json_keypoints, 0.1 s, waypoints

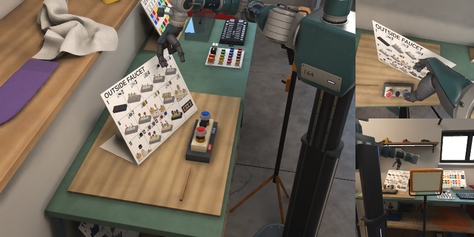R 225 -498 334, 15 52 -84, 14 -86 -50, 77, tips 15 1 125, 24 92 125, 6 92 125, -10 40 66, -21 39 59. Base. Camera 1252 491 1152, -58 -55 -60, -68 73 0
{"arm": {"points": [206.0, -559.6, 435.3, 217.9, -456.4, 358.3, 231.2, -539.0, 310.1], "thumb": [15.2, 0.9, 124.6], "index": [24.0, 92.4, 125.5], "middle": [6.0, 92.4, 125.2], "ring": [-9.9, 39.9, 66.0], "little": [-21.2, 39.0, 59.5]}, "base": [0.0, 0.0, 0.000]}

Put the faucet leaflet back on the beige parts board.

{"done": true}
